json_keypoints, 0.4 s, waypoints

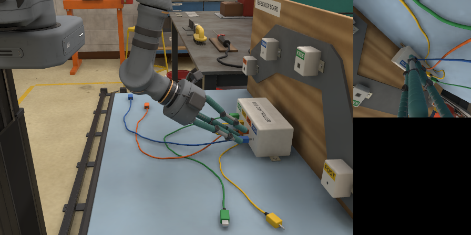R 576 -64 53, 83 7 -55, -55 -5 -83, 20. Base. Camera 414 -881 460, 1 91 -40, 100 -1 0
{"arm": {"points": [476.2, -73.2, 119.0, 586.8, -63.4, 69.3, 564.9, -65.4, 36.1]}, "base": [0.0, 0.0, 0.000]}

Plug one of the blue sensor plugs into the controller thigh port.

{"arm": {"points": [486.9, -71.1, 119.2, 592.3, -62.7, 61.6, 581.1, -63.7, 44.5]}, "base": [0.0, 0.2, 0.000]}
